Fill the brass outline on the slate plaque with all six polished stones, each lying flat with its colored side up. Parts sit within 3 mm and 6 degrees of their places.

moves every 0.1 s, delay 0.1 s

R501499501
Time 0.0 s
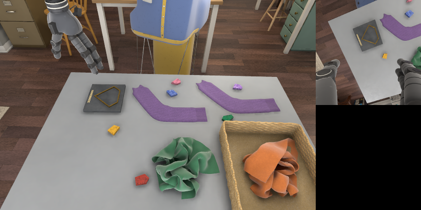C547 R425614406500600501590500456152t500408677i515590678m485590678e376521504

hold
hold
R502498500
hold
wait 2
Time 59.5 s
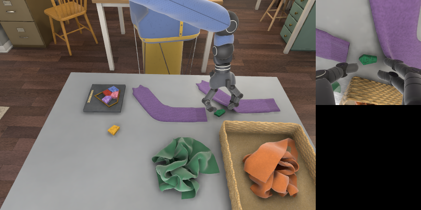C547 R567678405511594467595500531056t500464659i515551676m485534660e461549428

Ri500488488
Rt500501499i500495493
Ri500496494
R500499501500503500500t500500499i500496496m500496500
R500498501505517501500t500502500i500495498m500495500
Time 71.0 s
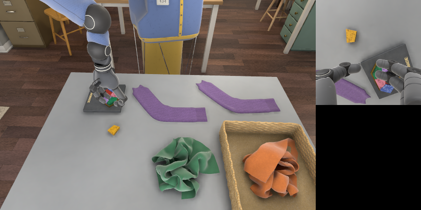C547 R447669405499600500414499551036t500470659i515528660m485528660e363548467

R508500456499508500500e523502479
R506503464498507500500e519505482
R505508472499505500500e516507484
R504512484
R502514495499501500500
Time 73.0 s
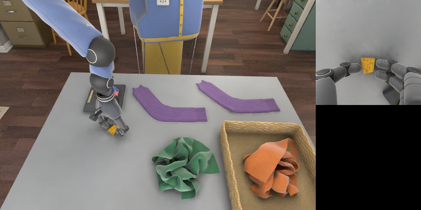C547 R451683383499600500422500563031t500473659i515527660m485526660e377554452

Rt500503500i500495500m500495500
Rt500502500i500495500m500495500
Rt500497500i500500499m500495500
Rt500500499i500498499m500499499
Rt500503497i500498498m500498498
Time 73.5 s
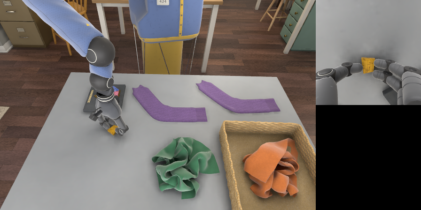C547 R451683383500600500422500563025t500474659i515522660m485520661e377554452

R501499501t500506497i500495498m500496498
hold
hold
R500486501500506500500
R499474504500513499500m500496498
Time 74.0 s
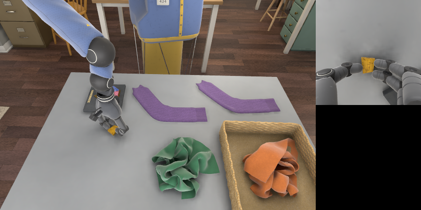C547 R451683383499600500423500564024t500475659i515523660m485520660e377554452

R494467515500526499500e485492515
R488468528500539500500e477494521
R484475538500545500500e470501525
R481486544501545500500e466508527
R479495546502545500500e466512528
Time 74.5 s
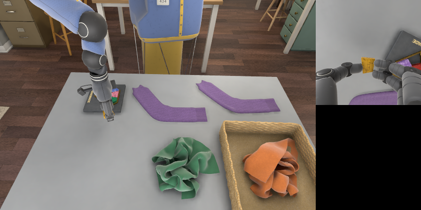C547 R445668396500600499475501597024t500475659i515522660m485520660e367551462

R479497546501546500500e467515529
R479499547501546500500e468516530
R480501546501545500500e469517530
R482504542502540500500e472517528
R484507536502533500500e477517524
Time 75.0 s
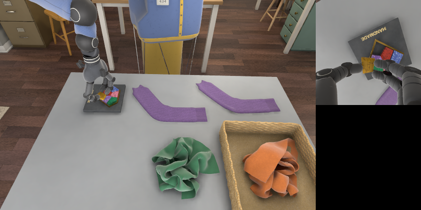C547 R434668420500600499556501583024t500475659i515522660m485520660e348558479

R490512525501522500500e485514516
R496516512501510500500
R500513504
R501505501
hold
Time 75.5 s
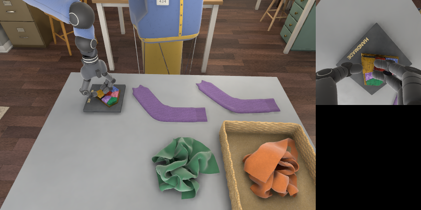C547 R430675428500600500576500565024t500475659i515522660m485520660e342564485

hold
hold
hold
hold
R501499502
R501501502
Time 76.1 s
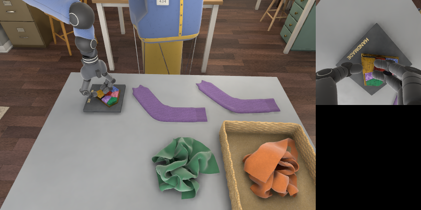C547 R430675429500600500576500565024t500475659i515522660m485520660e342565486

R501503502
R502503501
R504502502
R504502502
R502502501
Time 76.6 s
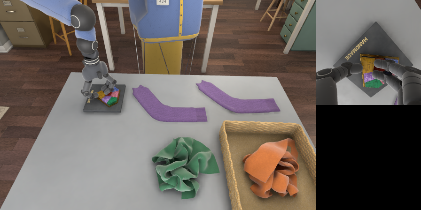C547 R431677429500600500576500565024t500475659i515522660m485520660e342565485

R500502501
R500500501t500505498
Rt500502499i500497499m500498499
Rt500499500i500501500m500501500
Rt500498500i500502500m500502500
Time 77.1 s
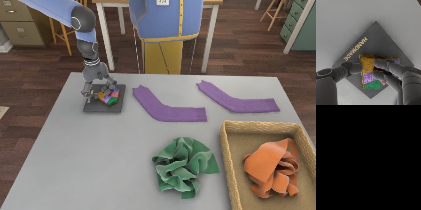C547 R431678429500600500576500565024t500474659i515522660m485520660e342566484

Rt500497500i500504500m500503500
Rt500498500i500502500m500505500
Rt500500499i500501500
Rt500501500
Rt500501500
hold
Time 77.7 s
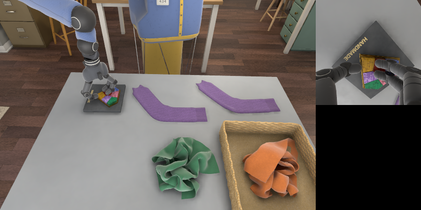C547 R431678429500600500576500565030t500473659i515525660m485526660e342566484

hold
R501488501t500495500i500505500m500505500
R501476501t500489503i500514506m500513506
R502464501t500486509i500514509m500514509e500487506
R505459500t500490508i500509507m500509507e503482504
R513458498i500504503m500504503e510471499
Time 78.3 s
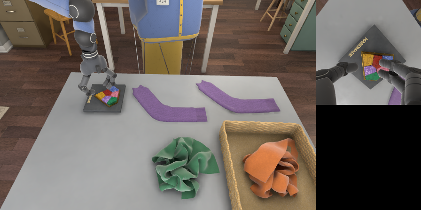C547 R431667429500600500576500565055t500461665i515538667m485538667e342562486

R519463496m500501501e516467494
R523470494t500497502e519469490
R523478494t500500499e520469491
R519484495t500501499e517475493
R515487496t500501499
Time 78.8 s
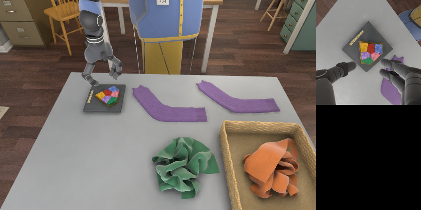C547 R441651425500600500576500565061t500457668i515540669m485541669e351545483

R509492499
hold
hold
hold
R501499501
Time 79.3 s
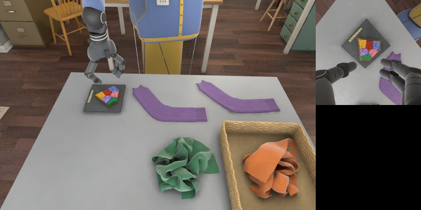C547 R444648425500600500576500565060t500458668i515540669m485541669e354541481

hold
hold
hold
hold
hold
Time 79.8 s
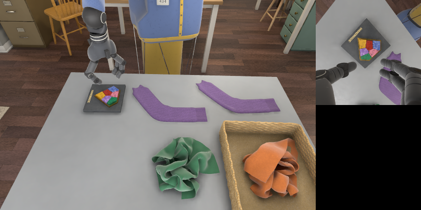C547 R444649425500600500576500565060t500458668i515540669m485541669e354541481

hold
hold
hold
hold
hold
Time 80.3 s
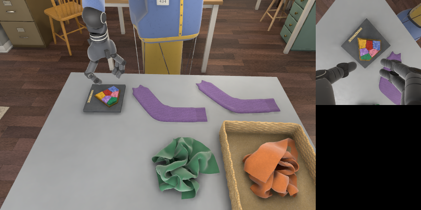C547 R444649425500600500576500565060t500458668i515540669m485541669e354541481

done
